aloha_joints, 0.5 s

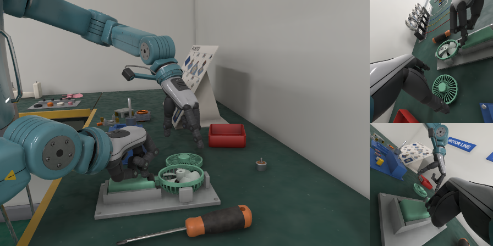R joints 1 29 -35 123 23 -32 -3, 382 -35 49, 35 37 -86, 60 62 51, 0, tips 21 44 80, 17 48 125, 6 44 74. L joints 75 42 -91 103 68 -42 4, 477 99 67, 0 0 -100, -51 86 0, 72, tips 15 12 123, 16 -106 124, 6 -44 74. Torso joints 317. Base. Camera 375 -543 278, 16 95 -26, 98 -17 -3
[1.313, 0.741, -1.586, 1.789, 1.192, -0.730, 0.077, 0.75, 0.015, 0.012, 0.123, 0.016, -0.106, 0.124, 0.006, -0.044, 0.074, 0.016, 0.499, -0.618, 2.145, 0.402, -0.565, -0.056, 0.00, 0.021, 0.044, 0.080, 0.017, 0.048, 0.125, 0.006, 0.044, 0.074, 0.317, 0.000, 0.000, 0.000]

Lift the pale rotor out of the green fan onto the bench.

[1.327, 0.603, -1.581, 1.745, 1.221, -0.772, 0.038, 0.43, 0.015, -0.012, 0.112, 0.015, -0.087, 0.120, 0.006, -0.044, 0.074, 0.019, 0.494, -0.630, 2.100, 0.397, -0.570, -0.067, 0.00, 0.021, 0.044, 0.080, 0.020, 0.033, 0.118, 0.006, 0.043, 0.075, 0.316, 0.000, 0.000, 0.000]
